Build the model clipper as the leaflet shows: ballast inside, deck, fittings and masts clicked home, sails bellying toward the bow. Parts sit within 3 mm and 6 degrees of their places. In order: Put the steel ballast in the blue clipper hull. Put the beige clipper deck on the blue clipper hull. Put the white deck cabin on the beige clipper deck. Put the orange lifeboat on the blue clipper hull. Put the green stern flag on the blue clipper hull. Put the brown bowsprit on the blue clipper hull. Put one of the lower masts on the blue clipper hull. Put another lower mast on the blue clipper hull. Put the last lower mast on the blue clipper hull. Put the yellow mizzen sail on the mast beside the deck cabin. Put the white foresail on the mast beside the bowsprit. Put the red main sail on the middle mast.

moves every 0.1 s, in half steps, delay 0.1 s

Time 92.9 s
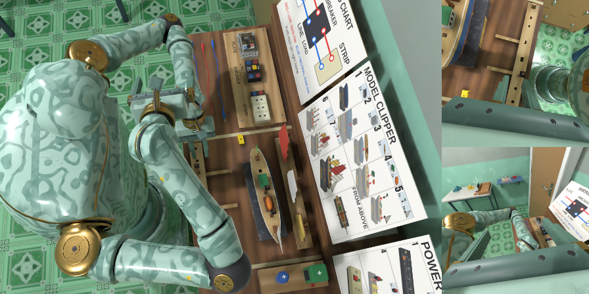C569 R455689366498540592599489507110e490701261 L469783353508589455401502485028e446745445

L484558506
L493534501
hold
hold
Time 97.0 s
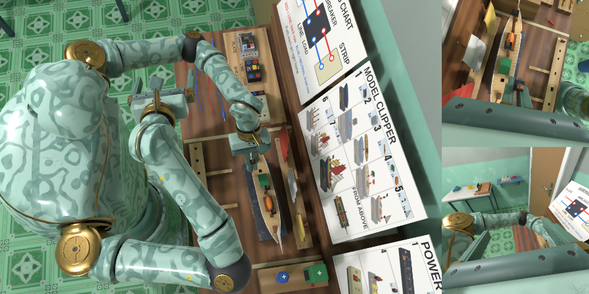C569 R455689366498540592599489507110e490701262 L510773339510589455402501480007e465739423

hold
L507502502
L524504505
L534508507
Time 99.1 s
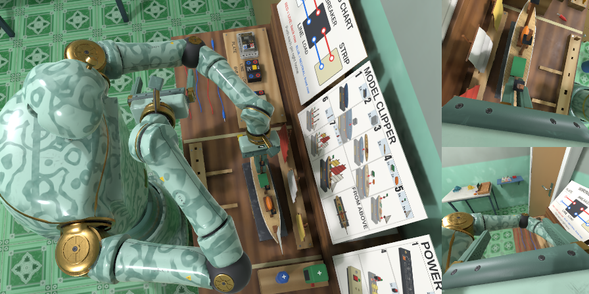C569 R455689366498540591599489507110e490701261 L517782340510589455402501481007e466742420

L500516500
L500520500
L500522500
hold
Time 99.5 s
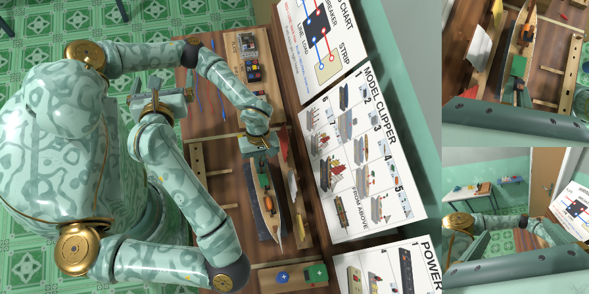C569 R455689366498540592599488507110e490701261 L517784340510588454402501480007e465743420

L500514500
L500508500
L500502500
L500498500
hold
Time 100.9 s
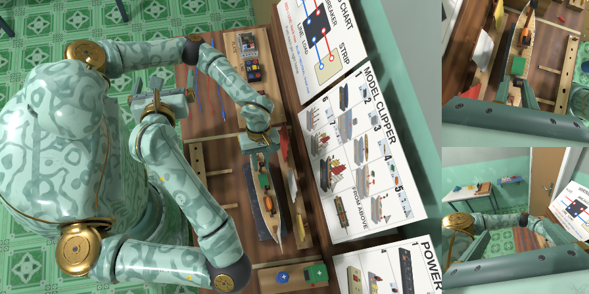C569 R455689366498540592599489507110e490701261 L517777342510589455402501480024e466739422

L487428536489490497500e481490545
L478454559482484495500e455512572
L470472580482486495500e439518584
L464478591486490497500e430514584
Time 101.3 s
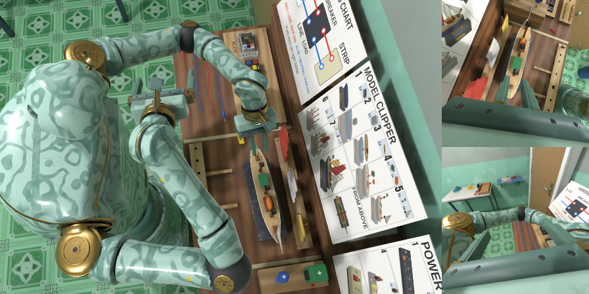C569 R456689366498540592599489507110e490701261 L515761349516585449404502474024e462736431

L461482593489492497500
L462482595492492497500
L462484595493494498500
L462486595493494498500
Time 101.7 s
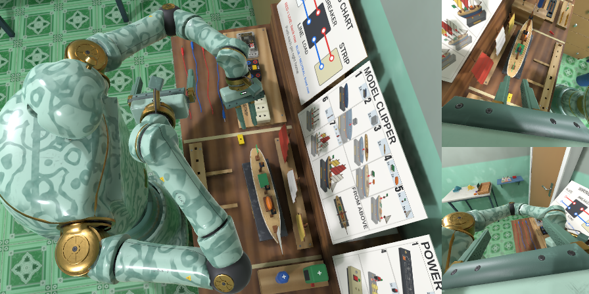C569 R455689366498540592599489507110e490701261 L507757369522579443406503467024e446737449

L461486593493494498500
L463488589494496500500
L470490577494498500500
L478492559497498500500
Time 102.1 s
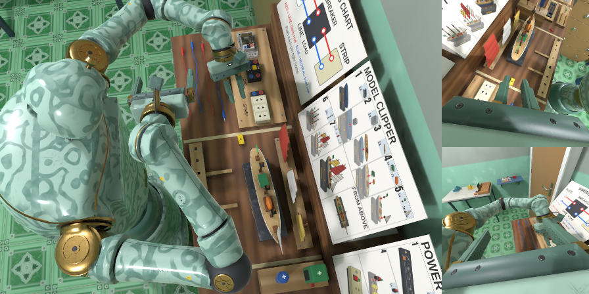C569 R455689366498540592599489507110e490701261 L499754389526576440407502462024e428734461

L486496532499498501500
hold
L500500500500500500500
hold
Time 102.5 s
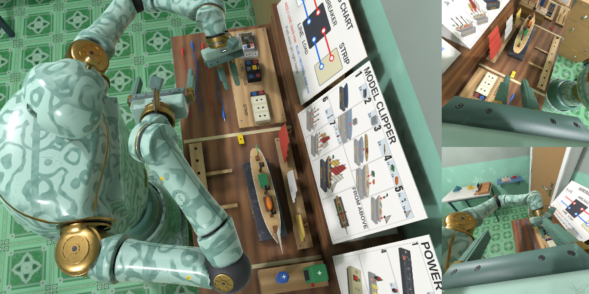C569 R455689366498540592599489507110e490701261 L496753397527575439408501461024e421731465

hold
R497498500 L499498501
R494498500501496499500
R487498501503490500500e500504497
R483496502504486502500e500504494
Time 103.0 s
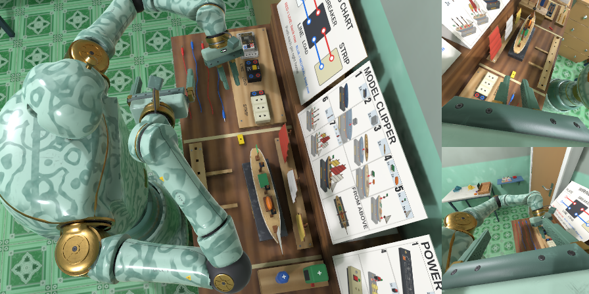C569 R455689366497540592599488508110e490702262 L496753397527575439408502461024e421731465

R479494501507484502500e500508494
R473492500511480500500e499510496
R470486500514476501500e500512492
R466482499517474503500e500514492
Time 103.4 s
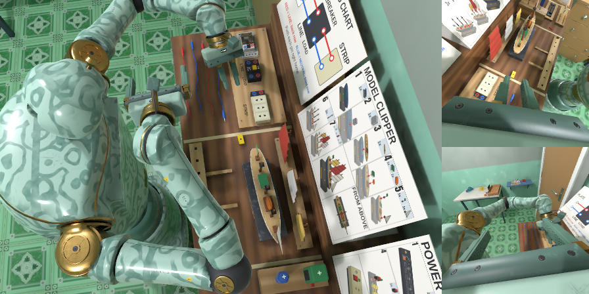C569 R450688367485535593597488520110e490703260 L496753397527575439408502461024e421731465

R466474496520474506500e500516492
R468466495525474507500e499514490
R472458493531474510500e499516487
R479450489536478513500e499522487
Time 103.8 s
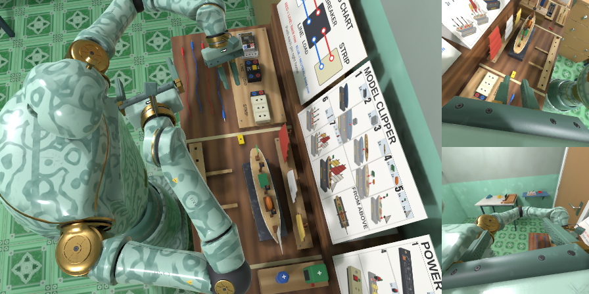C569 R443682366467520592592487536110e490705258 L496753397527575439408502461024e421731465

R492438486540482517500e499526487
R506430483546488520500e499528484
R525426483549498523500e498524483
R547426481550508527500e498528483
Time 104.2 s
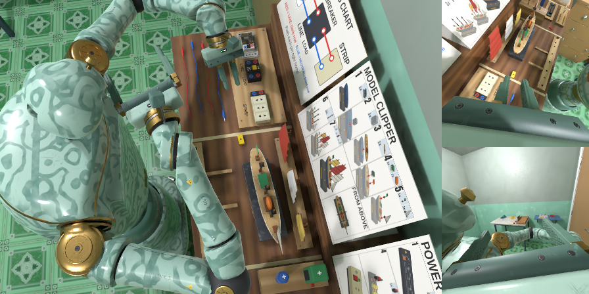C569 R442669363454489588588485544110e490710255 L496753397527575439408502461024e421731465

R574428477548516532500e496528484
R604432474547526539500e495526483
R630444472541536547500e495522483
R655466473531546554500e495520483
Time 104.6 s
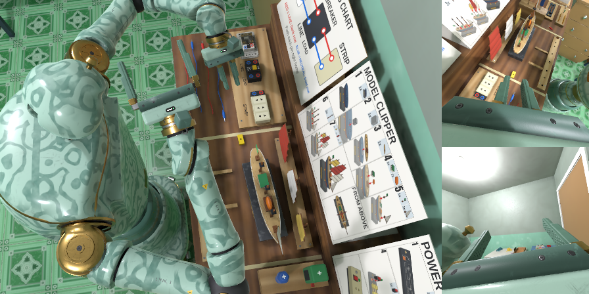C569 R457654359471450581595493530110e489715251 L496753397527575439408502461024e421731465

R675492468522554556500e494520481
R685524462512560557500e492520483
R687560455499566558500e492520483
R679592449487568556500e492518483
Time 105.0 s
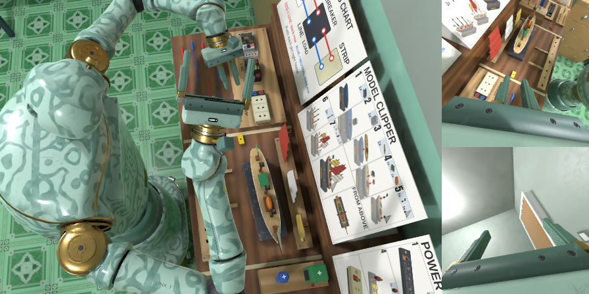C569 R493652352525435572595530494110e488719247 L496753398527575439408502461024e421731465

R662616445477564557500e494514484
R637628442472554561500e493508487
R610632439471544565500e495504488
R584632438472536564500e495502491
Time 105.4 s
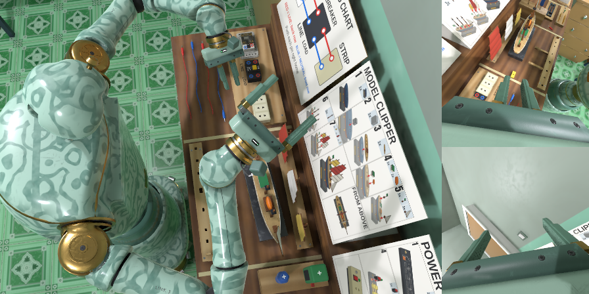C569 R528675340576467556562560449110e486723243 L496753397527575439408502461024e421731465

R563634439469532561500e496502490
R542632437467528561500e496500490
R521626437464520558500e496500493
R504616439464516555500e496500490
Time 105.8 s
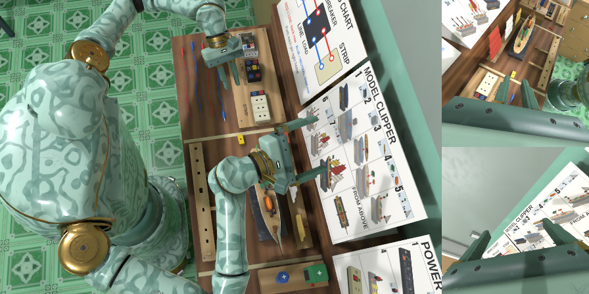C569 R543704327592517536518563425110e485724240 L496753397527575439408502461024e421731465

R489604442464512552500e497500494
R480592443464506550500e496500493
R472580447469502546500e496500493
R468570451470500541500e497500494
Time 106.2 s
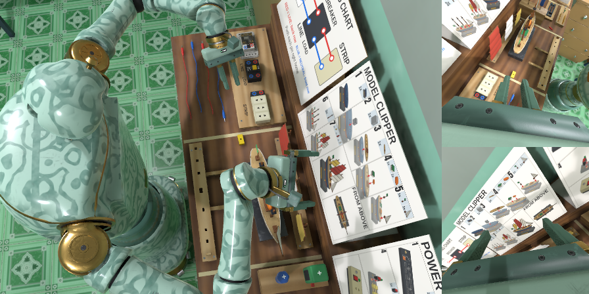C569 R542727314579558519491542410110e483724238 L496753397527575439408502461024e421731465

R468558456473496539500e497498494
R469546461476494536500e497498494
R469538463478492532500e497500494
R469532469482492528500e497500494
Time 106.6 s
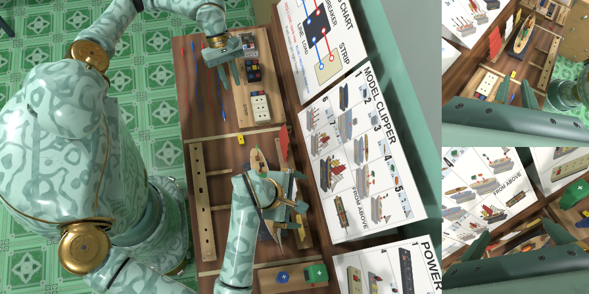C569 R535740304559580506485519403110e482725236 L496753397527575439408502461024e421731465

R474524475485492522500e499500496
R478518479488492519500e500498500
R484514482490494515500e499498499
R486508485492494512500e499498499
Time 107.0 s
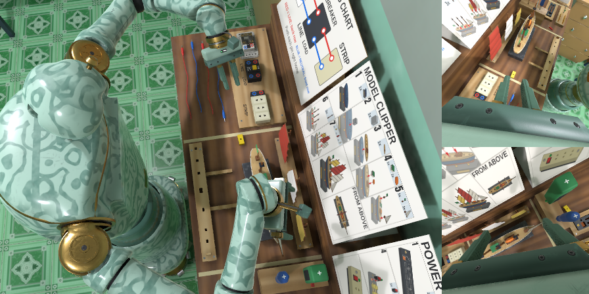C569 R529746298544590500489505401110e482725235 L496753397527575439408502461024e421731465

R489506491495496510500e500502500
hold
R499500499
hold
